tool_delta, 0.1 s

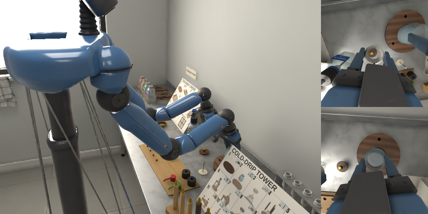R 383 698 1079, 31 93 20, 55 0 -84, 55. L 299 664 1218, 28 96 0, -1 1 -100, 56. Base. Camera 824, 0 40 92, 100 -1 0

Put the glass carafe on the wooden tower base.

R500500499500500500490 L488503516500497500490 B500500500
